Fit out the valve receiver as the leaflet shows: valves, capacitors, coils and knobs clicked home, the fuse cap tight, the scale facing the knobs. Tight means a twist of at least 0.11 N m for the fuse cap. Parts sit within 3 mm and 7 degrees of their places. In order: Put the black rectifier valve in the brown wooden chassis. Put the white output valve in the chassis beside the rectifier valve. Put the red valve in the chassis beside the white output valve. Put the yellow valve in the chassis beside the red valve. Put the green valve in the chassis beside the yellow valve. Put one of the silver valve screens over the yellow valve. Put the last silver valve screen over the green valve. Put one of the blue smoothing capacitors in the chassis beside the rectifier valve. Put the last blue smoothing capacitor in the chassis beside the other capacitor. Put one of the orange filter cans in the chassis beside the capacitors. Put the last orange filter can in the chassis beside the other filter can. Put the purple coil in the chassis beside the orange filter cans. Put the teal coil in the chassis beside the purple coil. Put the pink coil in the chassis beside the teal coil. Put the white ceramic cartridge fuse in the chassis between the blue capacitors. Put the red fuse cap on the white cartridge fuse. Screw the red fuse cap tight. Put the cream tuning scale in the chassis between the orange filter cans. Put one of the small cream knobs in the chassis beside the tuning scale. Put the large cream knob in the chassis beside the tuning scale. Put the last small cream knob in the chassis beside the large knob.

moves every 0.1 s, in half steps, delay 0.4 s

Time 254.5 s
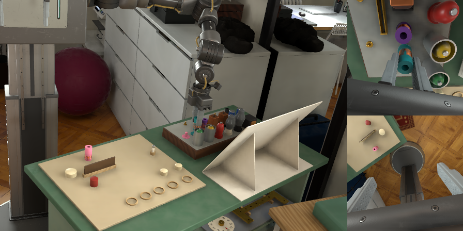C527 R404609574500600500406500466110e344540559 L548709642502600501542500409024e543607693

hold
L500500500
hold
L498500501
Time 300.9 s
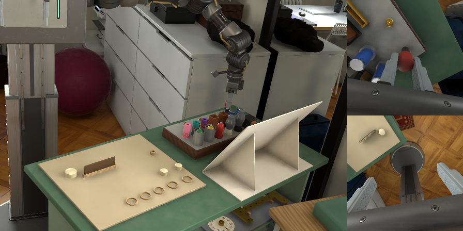C527 R404609574500600500406500465110e344540559 L585711694500600500518500598025e538604712

L500512500
hold
hold
L498504501
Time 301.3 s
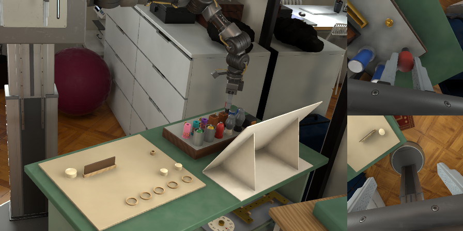C527 R404609574500600500406500465110e344540559 L585714694500600500518500598025e539605709

hold
hold
L498500501
L498496501
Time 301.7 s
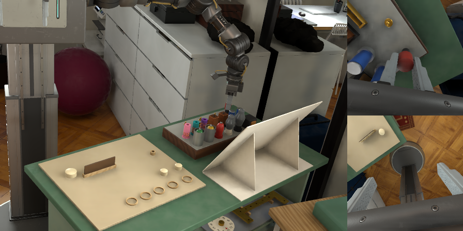C527 R404609574500600500406500465110e344540559 L585715694500600500518500598025e539605709

L498492501
hold
L498494501
hold
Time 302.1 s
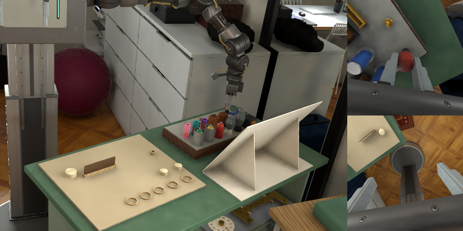C527 R404609574500600500406500465110e344540559 L585715695500600500518500598025e539605709

hold
hold
L502488499
L499480498
